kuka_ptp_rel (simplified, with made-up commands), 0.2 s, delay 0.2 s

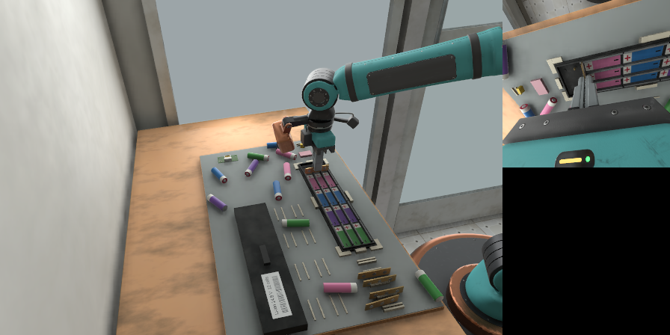R joints 47 -3 110 0 73 -28, 435 -408 42, 0 0 -100, 34 94 0, 1. Camera 993 235 648, -39 -71 -58, -86 51 -6

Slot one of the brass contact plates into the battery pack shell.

PTP_REL {A1 -0.02, A2 0.05, A3 0.22, A4 -0.04, A5 -0.36, A6 0.03}
GRIP(0.3)
